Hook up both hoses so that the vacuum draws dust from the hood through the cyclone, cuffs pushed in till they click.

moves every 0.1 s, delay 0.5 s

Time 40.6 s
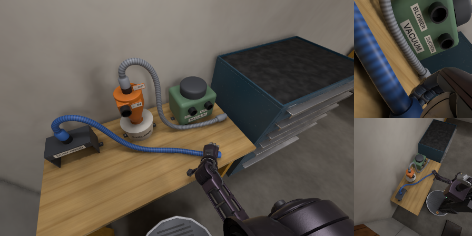C550 R542661329540587528501469595034t514515605i518561605m503562605r489560603l477559591e557624236 E485550

R501477495500493500500t500530490
R496466493500487500500i499483495
R488462492500483500500
R476466493500481499500
R466473493499480499500m500490497r500496499
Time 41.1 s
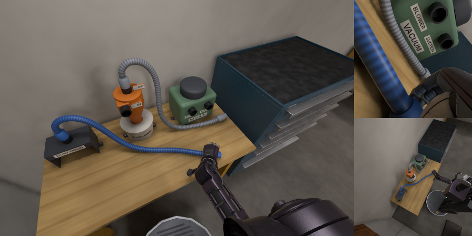C550 R541661329540587528501469595033t514516605i518561605m503561605r489559603l477556591e557624236 E485550

R461477495499480500500e513496516
R460479495499480500500
R461479495500480501500
R460479495500479501500
R459479495499479501500
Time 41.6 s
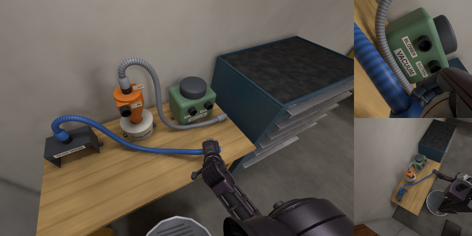C550 R535645326533587537477469592033t514516605i518561605m503561606r489559602l477556591e568621235 E485550

R460479496499480500500
R460479496499480500500
R460479495500479500500
R460479495500479500500
R460478495499480501500
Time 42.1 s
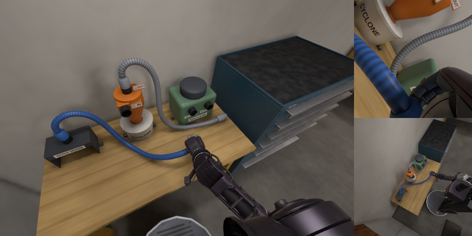C550 R516634323518587545447470579033t514516605i518561605m503561606r489559602l477556591e572620244 E485550

R460478496499480501500
R460479496499480501500t499530490m501490497r501496499
R463480497499480500500
R465481497499479500500
R469483498499479501500
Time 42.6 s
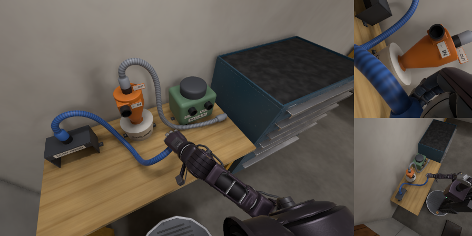C550 R496624321502588548423471556033t514516605i518561605m503561605r489559602l477556591e569619259 E485550

R472485500499480501500
R476486501499480501500
R480488502500480500500
R484490503500479500500
R488491505499480500500
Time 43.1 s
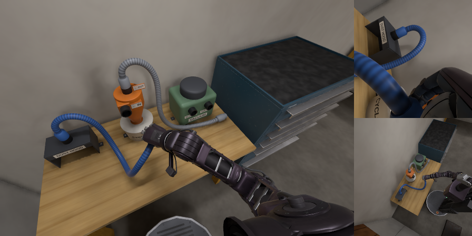C550 R477614319486588545408472527033t512516604i518560605m503561606r490560602l477556591e560616277 E485550

R490493506499480500500
R491493506499480501500
R492494505499480501500
R492494506499480500500
R491494509499483500500
